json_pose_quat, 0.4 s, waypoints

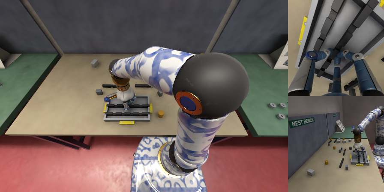R 318 242 889, -6 -3 -100, 100 2 -6, 8, tips 0 -16 146, 5 8 142, -6 8 143. Base. Head 0 55. Camera 12 151 1416, 57 0 -82, 0 -100 0
{"arm": {"position": [0.318, 0.242, 0.889], "rotation": [0.011, -0.700, -0.713, 0.029], "gripper": 0.008, "thumb": [0.000, -0.016, 0.146], "index": [0.005, 0.008, 0.142], "middle": [-0.006, 0.008, 0.143]}, "base": [0.000, 0.000, 0.000], "head": [0.001, 0.961]}

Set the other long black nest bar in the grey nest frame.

{"arm": {"position": [0.321, 0.242, 0.890], "rotation": [0.011, -0.706, -0.707, 0.029], "gripper": 0.000, "thumb": [0.000, 0.005, 0.135], "index": [-0.009, -0.005, 0.130], "middle": [0.009, -0.005, 0.131]}, "head": [-0.002, 0.960]}
